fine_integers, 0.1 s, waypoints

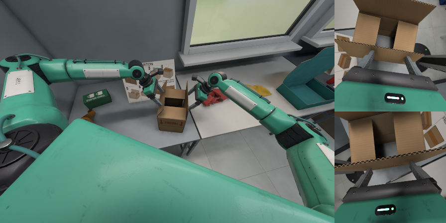R 588 57 1017, -14 51 -85, 96 28 1, 110. L 513 216 1064, 14 -48 -87, -96 -28 0, 90. Base. Camera 122 27 1564, 52 20 -83, 36 -93 0
58798,5654,101682,-15953,-21323,-4653,10951,51282,21565,106370,22170,-16545,5922,9046,0,0,0

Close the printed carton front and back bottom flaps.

58670,5851,101674,-15947,-21290,-4684,10911,52022,18757,103255,22235,-16339,6104,9046,2,-1,-11
